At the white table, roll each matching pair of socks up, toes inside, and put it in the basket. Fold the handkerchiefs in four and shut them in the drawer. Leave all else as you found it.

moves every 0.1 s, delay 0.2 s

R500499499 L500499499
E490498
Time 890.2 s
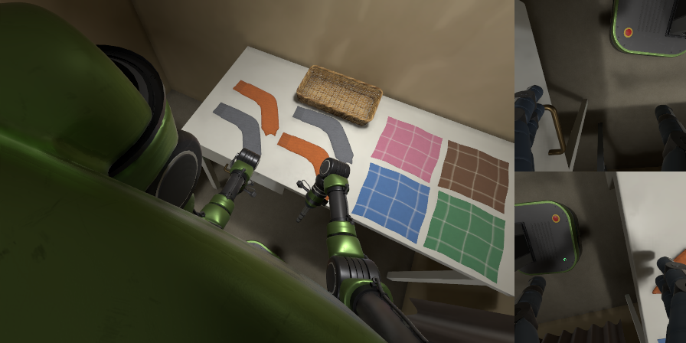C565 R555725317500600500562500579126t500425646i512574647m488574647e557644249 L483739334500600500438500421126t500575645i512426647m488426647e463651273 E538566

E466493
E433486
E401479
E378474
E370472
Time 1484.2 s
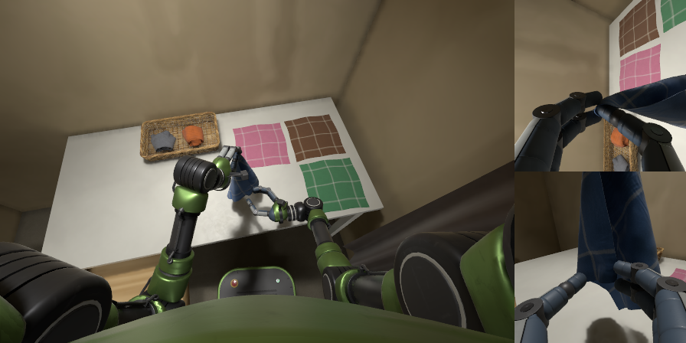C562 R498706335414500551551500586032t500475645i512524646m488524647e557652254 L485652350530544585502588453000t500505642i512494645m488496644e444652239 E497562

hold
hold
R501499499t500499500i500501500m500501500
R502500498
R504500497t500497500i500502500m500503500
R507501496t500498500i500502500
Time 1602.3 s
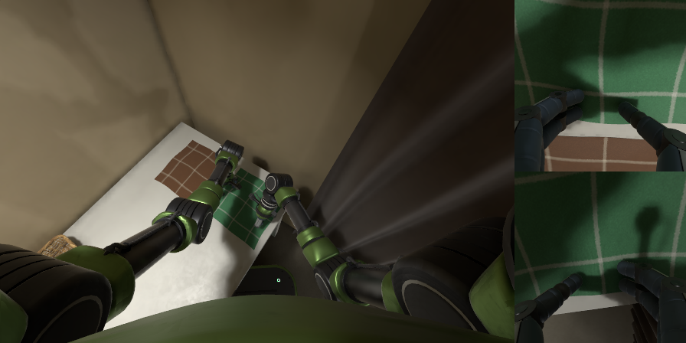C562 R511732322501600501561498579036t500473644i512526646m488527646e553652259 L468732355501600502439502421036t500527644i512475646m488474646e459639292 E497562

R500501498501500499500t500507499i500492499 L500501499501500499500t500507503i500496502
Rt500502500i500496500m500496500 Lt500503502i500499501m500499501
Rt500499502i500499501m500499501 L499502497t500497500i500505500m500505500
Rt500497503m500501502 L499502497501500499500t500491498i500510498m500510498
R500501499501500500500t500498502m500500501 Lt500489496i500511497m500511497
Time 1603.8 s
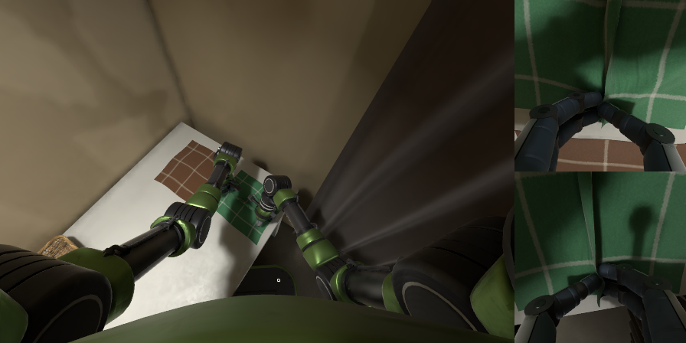C562 R511733322504600504561494579000t500494641i512507643m488507643e554652258 L468733354504600505439506421000t500506641i512493644m488493643e458641289 E497562

Rt500505499m500496499 Lt500498500i500502500
Lt500496499i500504499m500503499
Rt500506497i500494498m500495498 Lt500493497i500507498m500506498
Rt500507497i500493498m500494498 L500501499
Lt500492497m500507498
Li500507497
Rm500494498
Rt500508497 Li500508497m500507497
Ri500493497 Lt500491496
Rm500493498
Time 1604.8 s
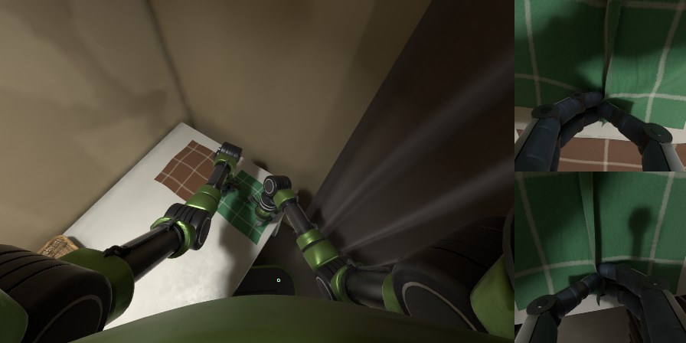C562 R511733322504600505561493579000t500494642i512507644m488507644e554652257 L468733354504600505439507421000t500505642i512494645m488493644e458641289 E497562

Ri500492497
hold
Rt500508496m500493497
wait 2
L501500500t500493497i500507498m500506498
L502500502t500500499i500501500m500500499
L503499503501500499500t500508502i500493501m500493501
L503499503503500497500t500510503i500491502m500492502
L502498502503500497500t500515503i500485502m500487502
L502499502503500498500t500513503i500492501m500493501
L502500502501500500500t500517502i500492500m500492500
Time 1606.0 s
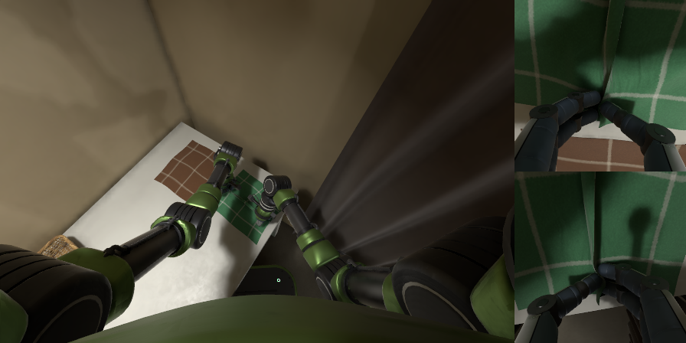C562 R511733322504600505560493579000t500494642i512506644m488506644e554652257 L469732355505600507439508421003t500510643i512490645m488489645e458641289 E497562

L502501502499500501500t500515502m500495500
L502503501496500503500
L501504501493500505500t500510501
L501505500492500506500t500506501i500501500m500500501
L500504499493500506500t500496499i500504499m500504499
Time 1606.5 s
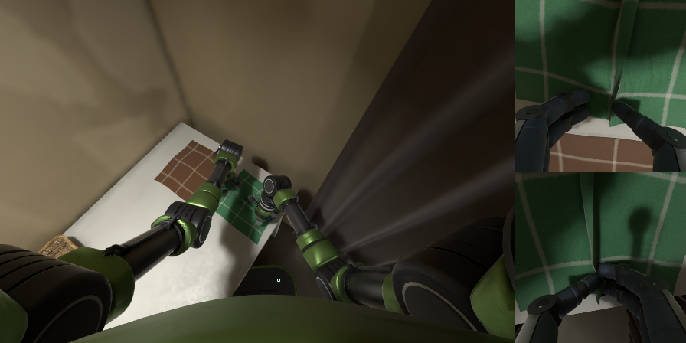C562 R511733322504600505560493579000t500494642i512506644m488506644e554652257 L471732357505600507439509421029t500525645i512479646m488478646e458640291 E497562

L499503498495500504500t500489498i500508498m500508498
Lt500482495i500511497m500512497
L498502496498500501500i500509497
L497501495t500490497i500508498m500508498
Lt500494499i500507499m500506499
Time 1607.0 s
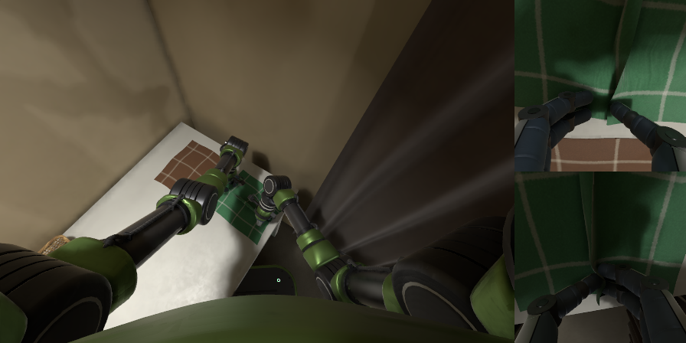C562 R511733322504600505560494579000t500494642i512506644m488506644e554652257 L471732357498600498439497421015t500517643i512485644m488485644e462631302 E497562

L497500496
L498499496t500496500i500504500m500504500
L498499496t500496499i500504499m500504499
L497500496t500495499i500505499m500505499
L497500496501500500500t500495498m500505499
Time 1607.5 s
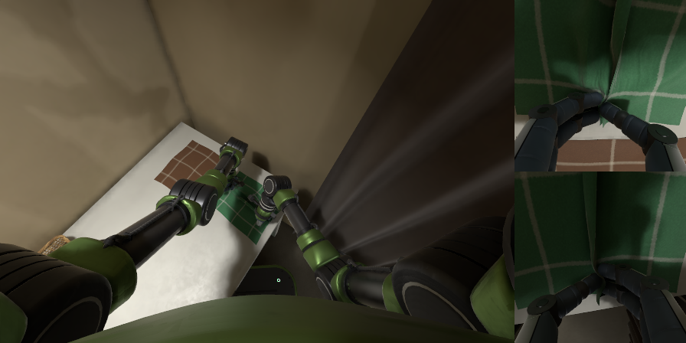C562 R511733322504600505560493579000t500494642i512506644m488506644e554652257 L470733356498600497439496421000t500508641i512494643m488493643e462632301 E497562

L497500496i500505499m500506499
L497500496t500494498i500506498
L497500496m500506498
L498500496t500493498i500506498m500506498
Lt500493497
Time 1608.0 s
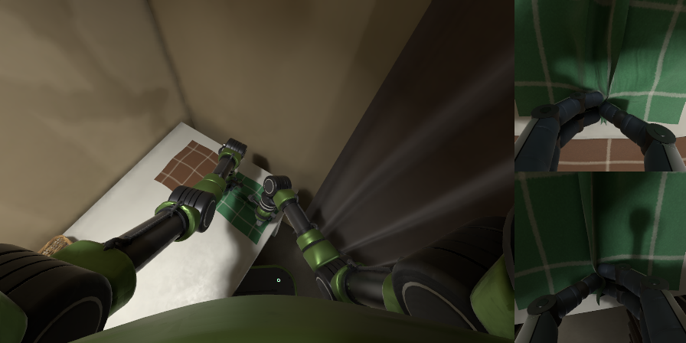C562 R511733322504600505560493579000t500494642i512506644m488506644e554652257 L469733355498600498439497421000t500507641i512494644m488494644e461635298 E497562

Li500507498m500507498
L499501498t500493497
Lt500492497i500507497
Li500507497m500508497
hold
L499501498i500508497
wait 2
Lt500491496
R500500499 L499500498500500499500
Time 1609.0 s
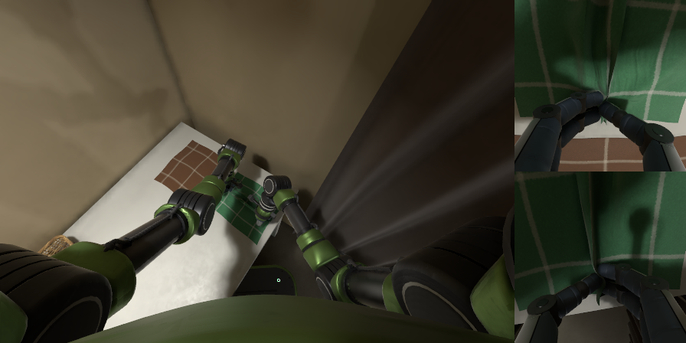C562 R511733322504600505560493579000t500494642i512506644m488506644e554652257 L469732355498600498439497421000t500507642i512495645m488494645e461636296 E497562

R500498499 L499498498502500498500
R500495499 L499495498503500497500
R499491498501500499500 L500491498505500497500
R499488498502500498500 L500488498506500496500m500508497
R499485498503501497500 L500486497507500495500
R499484499505501497500 L499485497508500494500
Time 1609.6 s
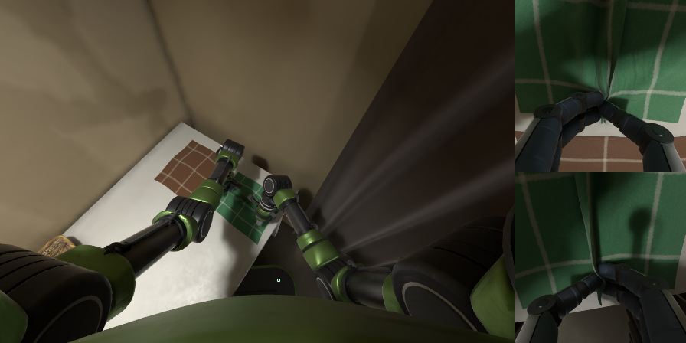C562 R511731321504600505560493579000t500494642i512506645m488506644e554652256 L469731354501600501439501421000t500507642i512495645m488494645e459639291 E497562

R499483500506500496500 L499484497509500493500
R499484499507500495500 L500483498509500493500i500508496m500508496
R499485499507500494500 L500484498507500494500
R499488499506500495500 L500487499506500495500
R500492499504500497500 L500492499504500497500
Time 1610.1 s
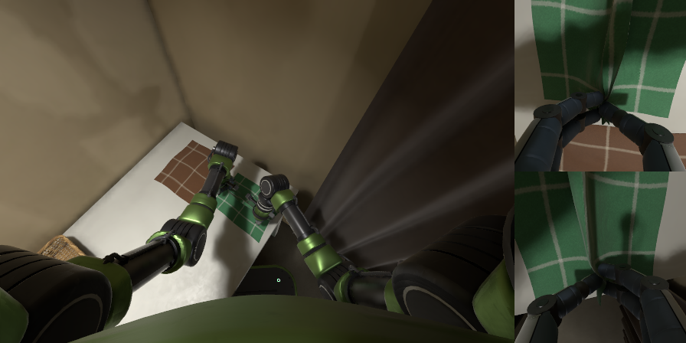C562 R510724322510599513560484578000t500494642i512506645m488506644e556652253 L469724354510599513440517422000t500507642i512495645m488495645e454646278 E497562

R500496499503500498500 L500496499
R500498499 L500498499501500499500
hold
hold
hold
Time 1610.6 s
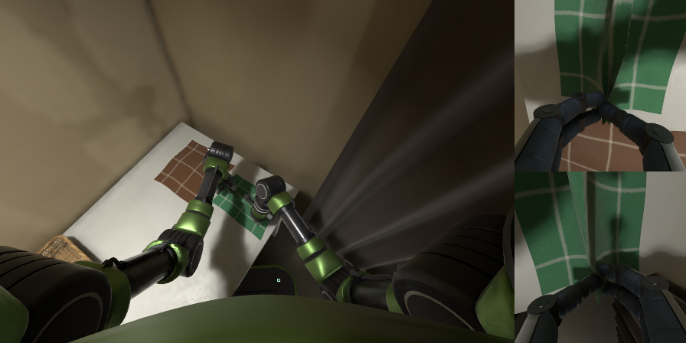C562 R510721322515597519559476577000t500494642i512506645m488506644e557652251 L469721354515597519441524423000t500507642i512495645m488495645e453648274 E497562

R500499499 L500499499
R500497499501500499500 L500498499501500500500
R501494500503500498500 L500494500503500498500
R501489500505500497500 L501489500505500496500
R501484500507500495500 L501484500507500494500
R501480501509500493500 L501480500509500493500
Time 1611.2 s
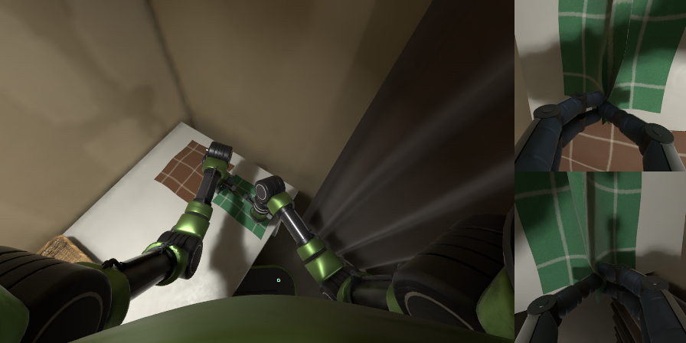C562 R511720322516596521559473576000t500494642i512506645m488506644e557652250 L469720354516596521441527424000t500507642i512495645m488495645e452648272 E497562

R502479502510500492500 L501478502510500493500
R503478503510500492500 L503478503510500492500
R504478504510500493500 L504478505510500492500
R505479506509499493500 L505479506509500493500
R506480508509499494500 L506480507508500493500
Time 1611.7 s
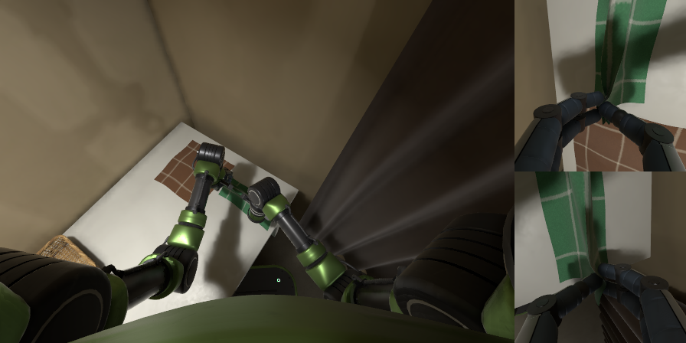C562 R512711324526590534555457571000t500494642i512506645m488506644e559652248 L470711356527590534445543428000t500507642i512495645m488495645e450650265 E497562

R507481509508499494500 L507481508507500494500
R508482510508499495500 L507482510507500494500
R510485511507499496500t500509496 L508484510506500495500
R512489513 L510489512504500496500
R513493515503499499500 L512493514
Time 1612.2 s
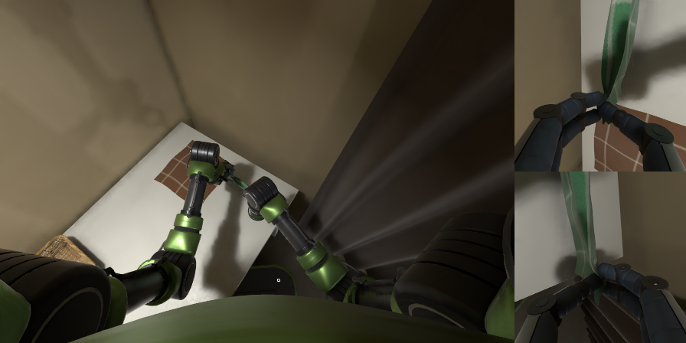C562 R515702328533582546549443566000t500494642i512506645m488506644e560652247 L473702360535582544450557434000t500507642i512495645m488495645e449651261 E497562

R513497517501498500500 L513496516500499499500
R513499517 L513499515
R512500514500499501500 L511499513
R510499511500499501500 L508500510499500500500
R507499506 L505499506
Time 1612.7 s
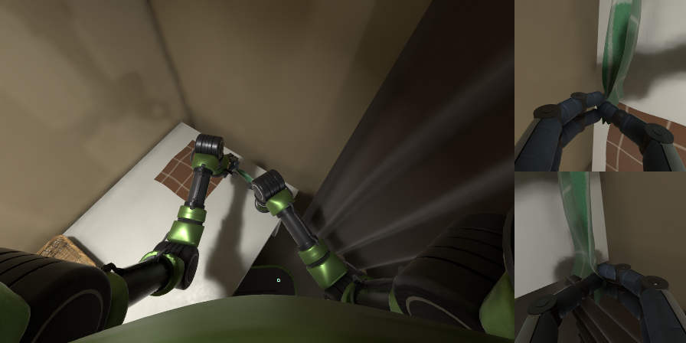C562 R520700335533581549548441565000t500494642i512506645m488506644e559652248 L478700367537581546452559435000t500507642i512495645m488495645e450650267 E497562

R504499503 L503499502
hold
hold
hold
hold
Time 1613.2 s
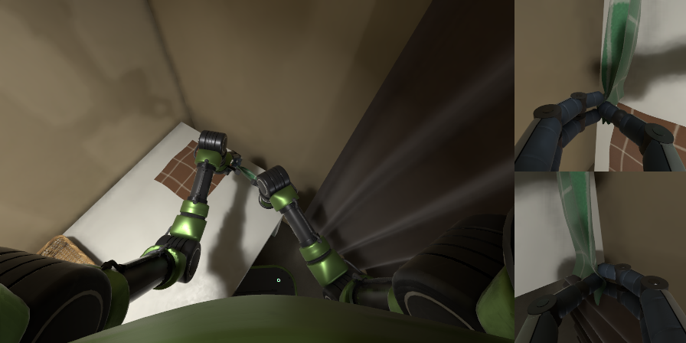C562 R523700338532581549548441565000t500494642i512506645m488506644e558652249 L480700369537581545452559435000t500507642i512495645m488495645e451649270 E497562

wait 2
R499500499 L500500499
R499501498
R498503497499500501500 L498503497499500500500
R497506495 L497506495499500501500
R496509493498500502500 L495509492498500502500
R494511490497500502500 L494511491497500502500
R492512488497500502500 L492512488497500502500
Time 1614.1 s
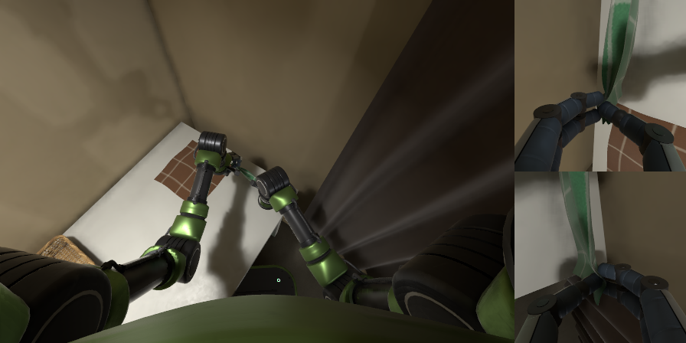C562 R522701337531582548548442566000t500494642i512506645m488506644e558652248 L479701368537582545452558434000t500507642i512495645m488495645e451649270 E497562

R490513486497500502500 L491512486497500502500
R489513484497500502500 L489513483497500502500
R488512482497500503500 L487512482497500502500
R487512481 L486512481498500502500
R487512480498500502500 L486512481498500502500
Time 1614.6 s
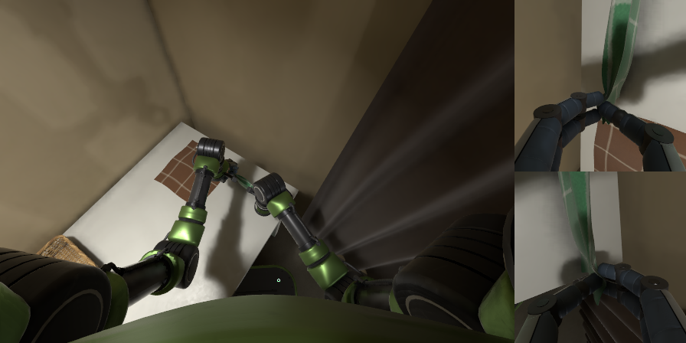C562 R518707331529585544550447569000t500494642i512506645m488506644e559652247 L475707362534585540450553431000t500507642i512495645m488495645e450650267 E497562

R487512480497500502500 L487512480498500502500
R487512480497500502500 L487512481498500502500
R487513481498500502500 L487513481498499502500
R487513481498500502500 L487513481498500502500
R487514481 L487513481498500501500
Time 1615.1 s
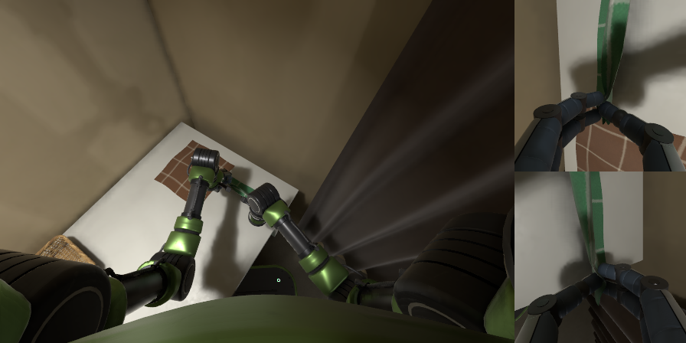C562 R512713323526587541551451571000t500494642i512506645m488506644e561652246 L469713354532587538449549430000t500507642i512495645m488495645e449651261 E497562

R487513481498500502500 L487513481498500501500
R487514481 L487514481498500501500
R487514482498500502500 L487514482
R487513482 L488514482498500501500
R488513482 L488513482
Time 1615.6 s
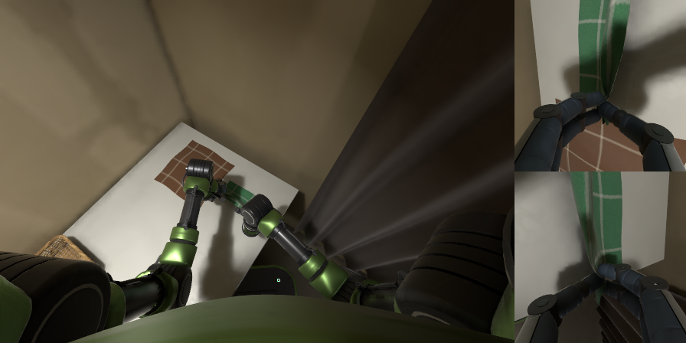C562 R506719315524589539552454572000t500494642i512506645m488506644e562652245 L463719346530589535448546428000t500507642i512495645m488495645e447652254 E497562

R489512483499499501500 L489511483499500502500
R490511484 L489510484
R490509485499500501500 L490509485499500501500
R490509486499500501500 L491509485
R491509487499500501500 L491509487
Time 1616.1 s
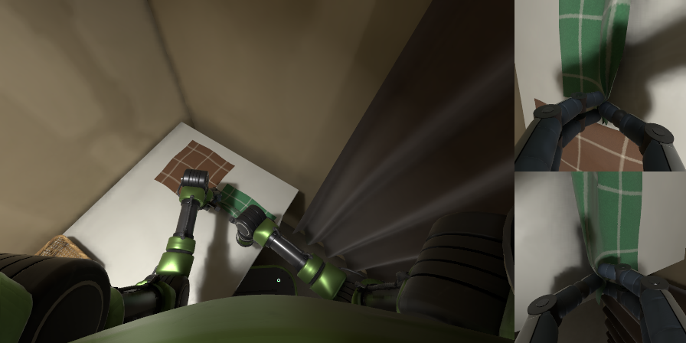C562 R501725308523590538553456573000t500494642i512506645m488506644e563652246 L458725339528590533447544427000t500507642i512495645m488495645e447652248 E497562

R491508487499500501500 L491508487500500501500
R492506489499500501500 L493507488
R494505491 L494505491
R497503494 L496503494
R498502496 L498502496
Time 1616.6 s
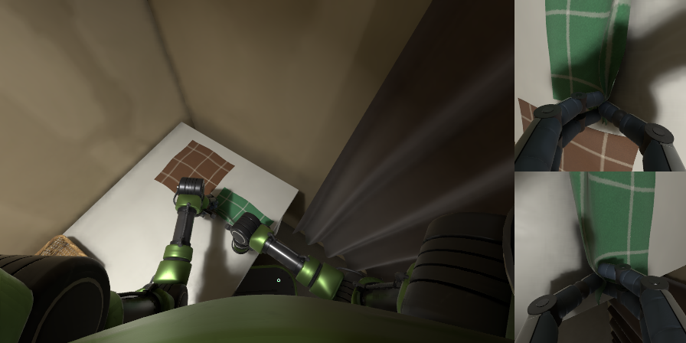C562 R496729302522590536553458573000t500494642i512506645m488506644e563652247 L454729333528590533447543427000t500507642i512495645m488495645e447652244 E497562

L500501498499500500500
hold
L500499499
hold
hold
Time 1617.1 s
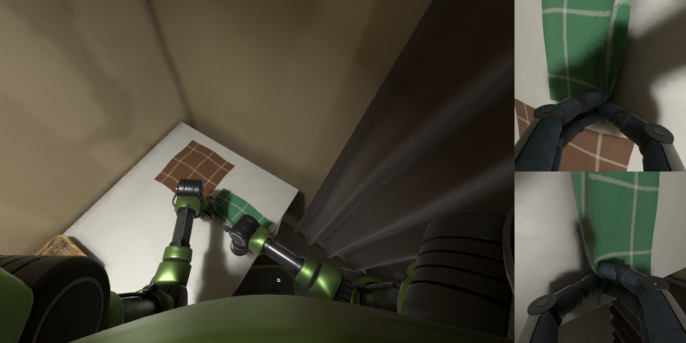C562 R496730301522591536553458573000t500494642i512506645m488506644e563652247 L453730332528591532447542427000t500507642i512495645m488495645e447652243 E497562

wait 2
R500499498 L500499498
R499499497 L499499497i500508497
R498499496t500505498i500496498m500496498 L498499496t500494498i500504498m500504498
R498499495499500500500t500496502i500504501m500503501 L498499495500500501500t500503501i500496500m500496500
R497499495499500501500t500490503i500509502m500509502 L497499495t500509503i500490502m500490502
R497499495t500489503i500509502m500509502 L497499495499500501500
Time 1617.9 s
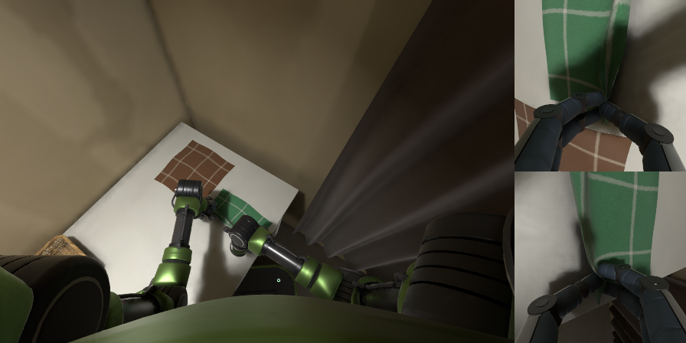C562 R495730300522591536553458573000t500494642i512506645m488507644e563652247 L452729331528591532447542427000t500507643i512495645m488494645e447652242 E497562

R496497494499500501500t500489502i500510501m500510501 L496497494t500511502i500489501m500489501
R495495492499500501500t500495501i500505501m500505501 L496495493499500501500t500505501i500495501m500495501
R495492491498501501500t500494500i500506500m500506500 L495492491498500501500t500507500i500493500m500494500
R495490491498502502500 L494489490498502502500t500504500i500496500
R498488496497506503500t500495500i500505500m500505500 L495488490498505503500t500505500i500494500m500495500
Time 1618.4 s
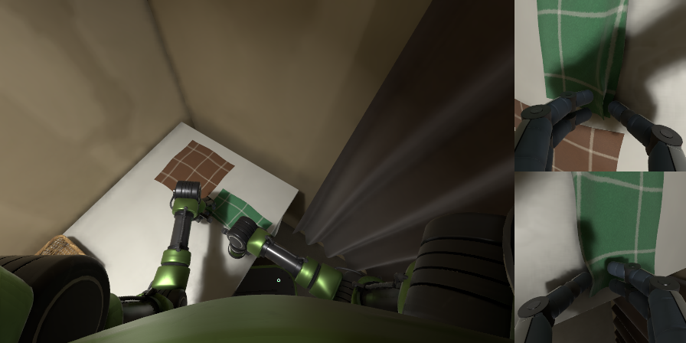C562 R493728298521592534554460574018t500482646i512517647m488517646e563652247 L451728329527591531446540426018t500518646i512483647m488483647e447652241 E497562

R502486502496510503500i500504500 L497487491498509503500m500496500
R507486508495514504500 L500487494498513504500
R510486513495517504500t500496500i500504500m500504500 L503487497498516504500t500504500i500497500m500496500
R512486516495520504500t500496500i500504500m500504500 L504487498498517504500t500504500i500496500m500496500
R513486518495521504500 L505487498498518504500i500497500
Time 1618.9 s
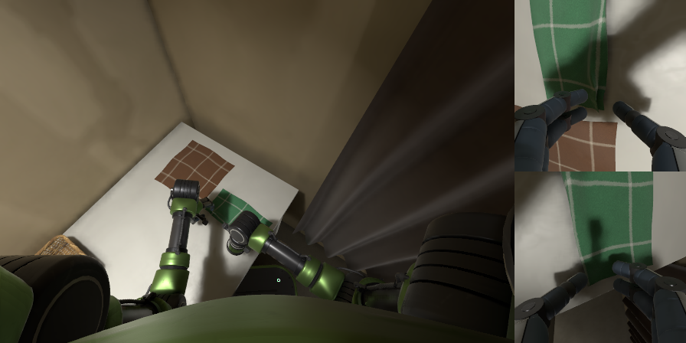C562 R493723298520594526565467568029t500476645i512523647m488523647e563652247 L449723325526594524436535432030t500524646i512477647m488477647e447652238 E497562

R513486518495521505500 L505487498498518504500
R512487519496520505500t500496500i500504500m500504500 L506487498499519504500t500504500i500496500m500496500
R511488520496520505500 L506489497499519504500
R509490521497521505500 L508490495499519505500
R506491522498521505500 L509492494499520506500
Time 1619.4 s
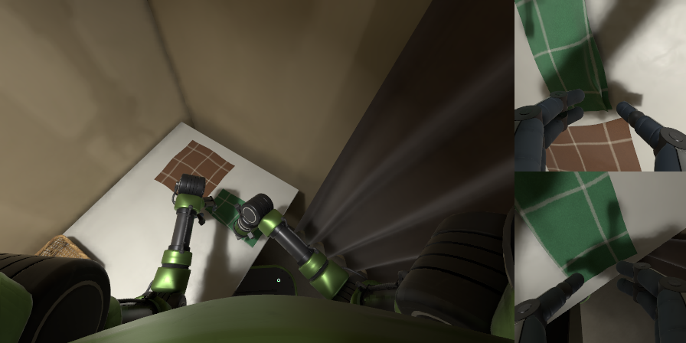C562 R499717306519597512586478546039t500471646i512528647m488528647e563652245 L451718325525596514417529452039t500529646i512472647m488472647e446652239 E497562

R503493523499521505500t500497500i500503500m500504500 L511493494499520506500t500503500i500497500m500497500
R502493524500521505500t500497500m500503500 L512493493499520506500m500497500
R502494524500521505500 L512493493499520506500
R502494524500521506500 L512494492499520507500
R502495524500521506500t500497500i500504500m500503500 L513494493499520506500t500503500i500496500m500496500
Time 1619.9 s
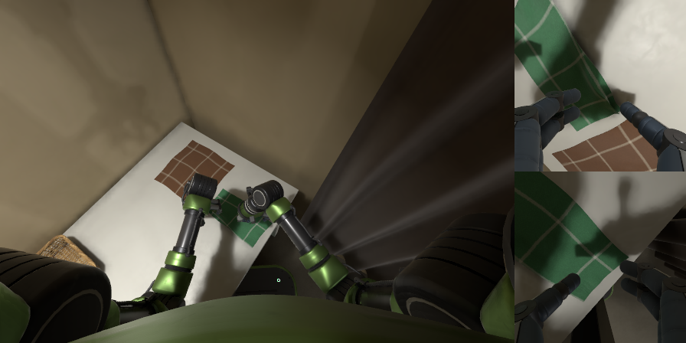C562 R501714317514599503598486516047t500467646i512532647m488532647e560652247 L456714322519598506404520480047t500533646i512468647m488469647e445652238 E497562

R499495523499520505500t500497500 L514494493500521506500t500503500
R496496521499520505500i500503500m500503500 L514495493501521505500i500497500m500497500
R492497518499520504500 L515496493502521505500
R488497515499520504500t500497500i500503500m500504500 L517497493503520504500t500503500i500497500m500497500
R485498513499519503500t500497500m500503500 L518497493504521503500t500503500
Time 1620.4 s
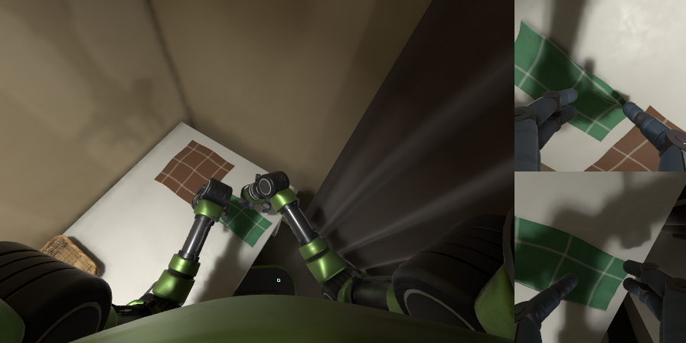C562 R500712327505600498598495484053t500464645i512535647m488535647e557652250 L461712319511599500401511512054t500536646i512465647m488465647e443652236 E497562

R483499511498519503500 L518498493504521503500
R483499511498519503500 L518498494504521502500
R483498511499518503500t500497500i500503500m500503500 L517498494505520502500t500503500i500497500m500497500
R485499509499516503500 L515499494504517502500
R488498508499513503500 L512499495503514502500
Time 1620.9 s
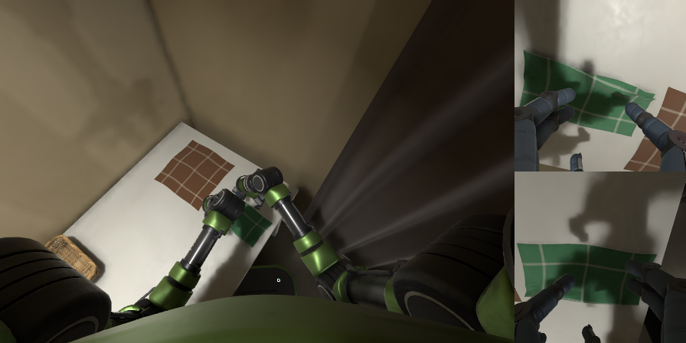C562 R493711333499600494589498455059t500461645i512537647m488537647e555652255 L469711317506600503410504544059t500539646i512462647m488462647e440651233 E497562

R493499505499509502500 L508499497502509501500
L505499498501505500500
R499500500 L503499499501502500500
hold
hold
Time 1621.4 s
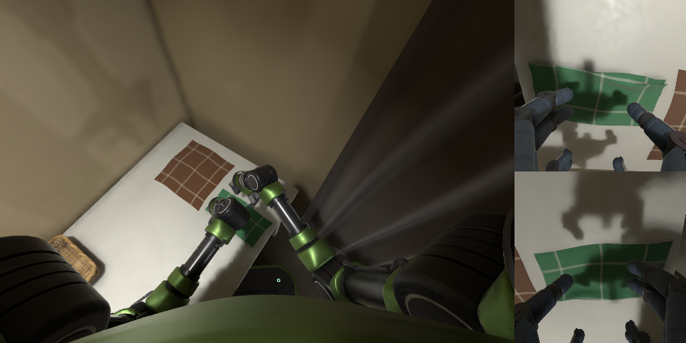C562 R489711336495600493581500441063t500459645i512540647m488540647e553652257 L473711315504600506419500558064t500541646i512460647m488460647e437651230 E497562

R500499499 L500500499
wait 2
R500500499 L500500499
R500501499 L500501499
R499505497500501500500 L500505499
R498509495500501499500 L501509500500500499500
R496515493 L501515500499501499500
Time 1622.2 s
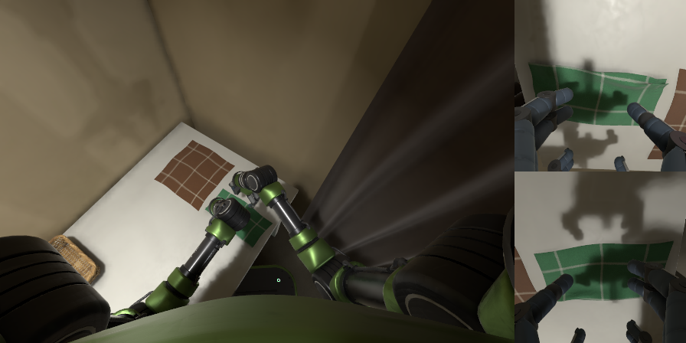C562 R489711336495600493581500441064t500459645i512540647m488540647e553652257 L473711315504600507419500559064t500541646i512460647m488460647e436651230 E497562

R495520492 L501519500499501499500
R495522491499501499500 L501522500499501499500
R495523491 L501523500
R496521492 L501522500500501499500
R497520493 L500520500
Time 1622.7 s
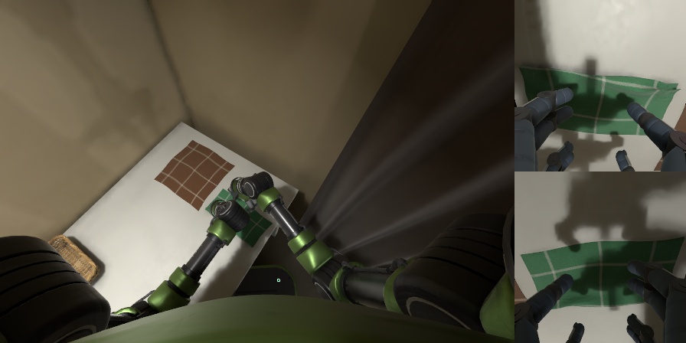C562 R487719333497600492580498440064t500459645i512540647m488540647e553652257 L474719316506600505420502560064t500541646i512460647m488460647e437651231 E497562

R498516496500501499500 L500516499
R498514497 L500514499
R499512498500500500500 L501512499
R500511499 L501511500
R501510499 L501510500
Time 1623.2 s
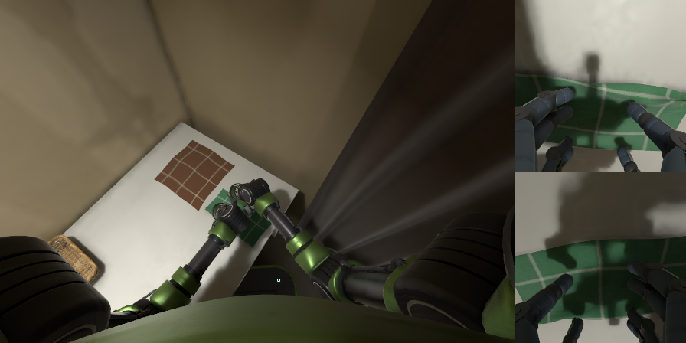C562 R485727331498600492580497439064t500459645i512540647m488540647e552652258 L474727316507600505420502560064t500541646i512460647m488460647e438651232 E497562

R501509499 L500509499
R501508499 L500508499
R500506499 L500506499
R500504499 L500504499
L500503499
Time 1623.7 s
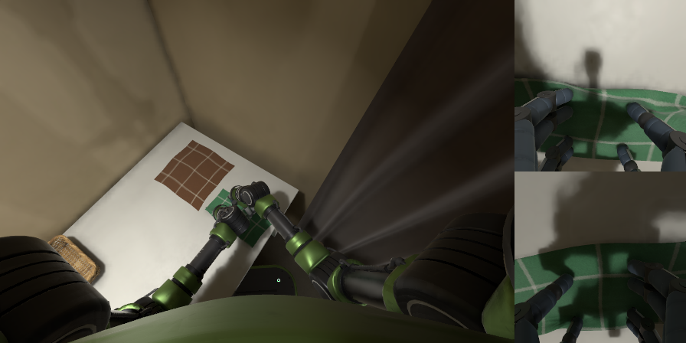C562 R485732331497600492580497440063t500459645i512540647m488540647e551652259 L474732316507600505420502560064t500541646i512460647m488460647e439651233 E497562

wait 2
Rt500503500i500498500m500498500 Lt500497500i500503500m500503500
Rt500509499i500493499m500493499 L500503499499500499500t500490499i500508500m500508500
Rt500516498i500488499m500488499 Lt500484498i500513499m500512499
R501503499499500499500t500518497i500485498m500487498 Lt500481497i500514498m500513498
Rt500516497i500486499m500487499 Lt500483497i500514498m500513498
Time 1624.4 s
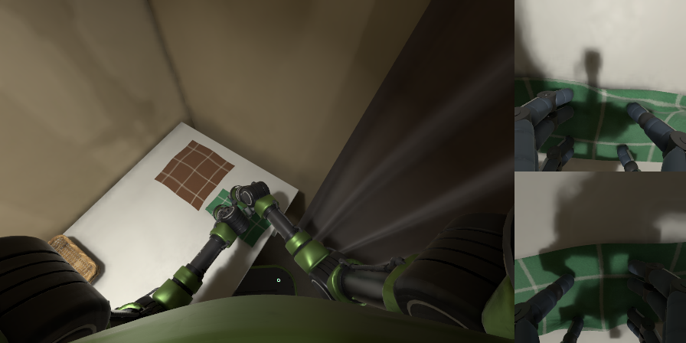C562 R485732332497600492580498440060t500461645i512540646m488538646e551652259 L474732317507600505420502560061t500540645i512462646m488462647e439651234 E497562

Rt500510498i500488499m500490499 Lt500489498i500511499m500510498
Rt500504500i500493500m500494500 Lt500496500i500507500m500506500
hold
R500501499500500500500t500497502i500499501m500501501 Lt500503502i500499501m500499501
Rt500494502i500502502m500503501 L499501499500500500500t500506502i500497502m500496501
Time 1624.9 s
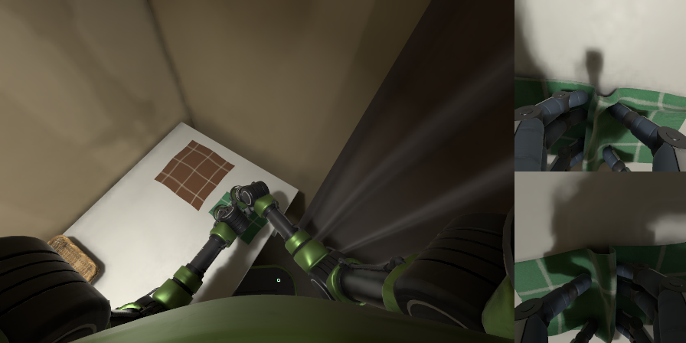C562 R485732332498600491580496440023t500482642i512523644m488521645e550652260 L474732316508600504420503560023t500519642i512478644m488479644e439651234 E497562

Rt500492503i500504503m500505502 Lt500508503i500495503m500495502
Rt500495502i500501502m500502501 L499501499t500506502i500497502m500498501
R500502499499500499500t500495503i500501502 L499502499499500499500t500505503i500497502
Rt500500501i500500501m500498500 Lt500501502i500500501m500503500
Rt500506499i500496500m500493499 Lt500497500i500503500m500504499
R500503499t500512496i500491497m500488497 Lt500490497i500509498m500509498
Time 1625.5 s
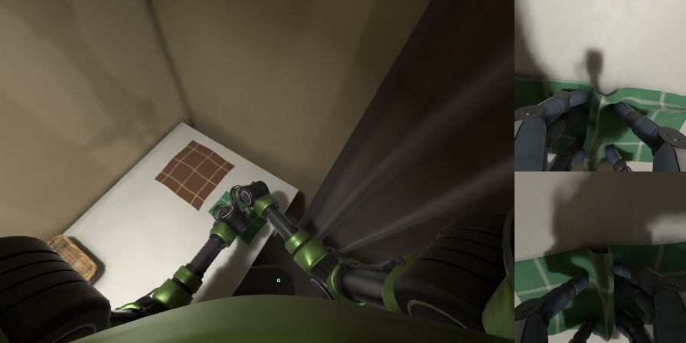C562 R485732332498600492580496440028t500478644i512522646m488524647e550652260 L474732317508600504420504560029t500523644i512477646m488476646e439651234 E497562

Rt500515495i500488496m500487496 L500503498499500499500t500485494i500513496m500512496
R500502499499500499500t500512496i500490497m500490497 Lt500487495m500511497
Rt500507498i500493499m500493498 L500501499t500491497i500509498m500508498
Rt500505499i500495500m500495499 L500500499499500499500t500495499i500506499m500505499
R500500499499500499500i500495500m500495499 Lt500496499i500505499m500505499
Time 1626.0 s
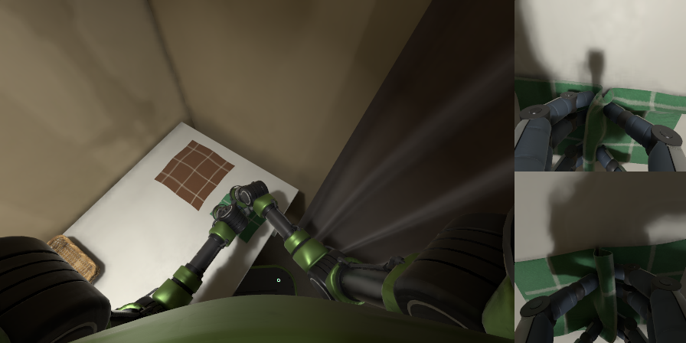C562 R485733331500600491580495440003t500492640i512513643m488511643e550652260 L474733316509600503420505560006t500510640i512487643m488487643e439651234 E497562

Rt500505499i500495499m500495499 L500500499499500499500t500495499i500505499
R500500499499500499500i500495499m500494499 Li500506499m500505499
R501500500499500499500t500506498i500494499 L499500499499500499500t500495499m500505499
Rm500493498 Lm500506498
Rt500507497m500492497 Lt500494498i500507498
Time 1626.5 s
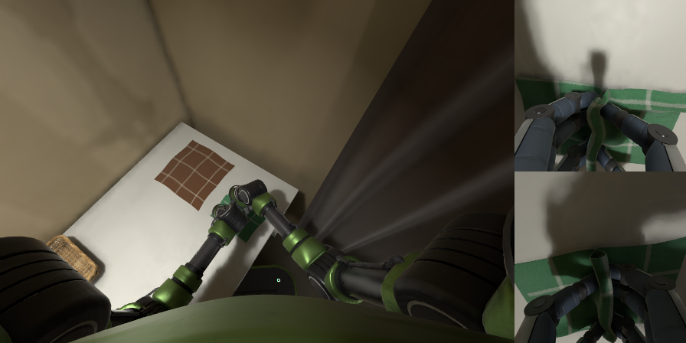C562 R485733331501599489580493440000t500493641i512510643m488510644e549652261 L474732316510599502420507560000t500507641i512490644m488490644e440651234 E497562

Ri500494498 L500501499m500507498
R500501499
Rt500508497 Lt500493498
Li500508497
Ri500493498 Lm500508497
Lt500492497
hold
hold
Li500509497
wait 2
Lm500509497
R501500499 L500500498501500500500
R501497499501500501500 L500497498501500501500
R501493499502500502500 L500493499502500502500
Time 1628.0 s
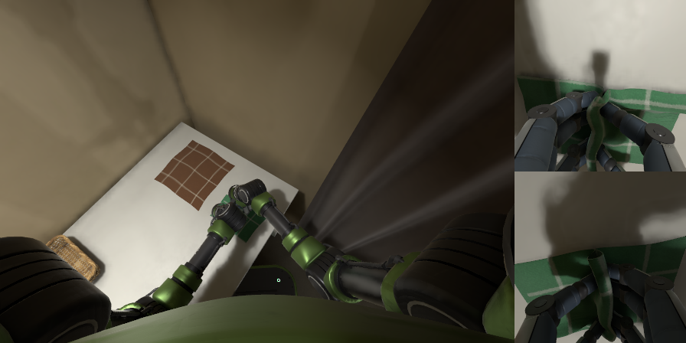C562 R485732331502599489579492440000t500493642i512510644m488510645e549651262 L474732316511599501420508560000t500507642i512490645m488490645e440651234 E497562

R501488499503500503500 L501489499503500503500t500491496i500509496
R501484499503500504500m500491497 L501485498503500504500
R501481499503500504500 L501482498503500504500
R501479499502500503500t500509496 L501479499
R500476499 L500476499501500502500
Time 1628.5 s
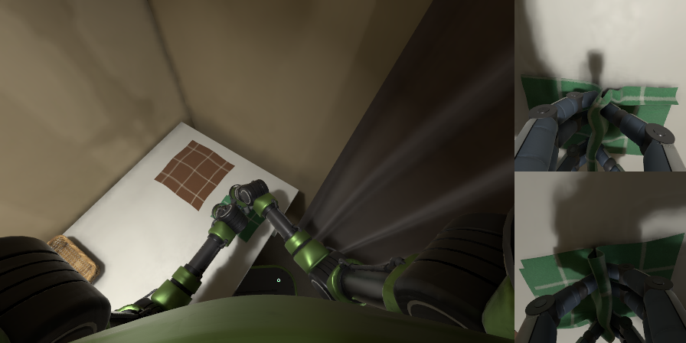C562 R485729331498600491580496440000t500493642i512509645m488510645e551652258 L474729316508600504420504560000t500507642i512491645m488490645e439651232 E497562

R500474500501500501500i500493497 L500473499
R500472500 L500471499
R501470499 L500470499
R500469499 L500470498
R500469499 L500470498
